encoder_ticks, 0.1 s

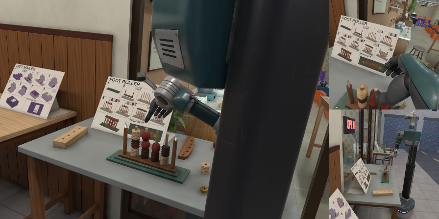R joints 3 14 -40 118 -34 -78 90, 486 -34 212, 47 24 -85, 72 -65 22, 49, tips 15 15 124, 21 79 126, 4 78 125, -13 79 122, -28 81 109. Torso joints 884. Base. Camera -362 271 504, 88 -38 -28, -36 -93 9
2078,2208,1594,3395,1661,1160,3074,49,15,15,124,21,79,126,4,78,125,-13,79,122,-28,81,109,884,0,0,2048

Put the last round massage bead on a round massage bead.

2126,2196,1595,3402,1729,1057,2979,49,15,15,124,21,80,126,4,78,125,-13,79,122,-27,81,109,884,0,0,2048
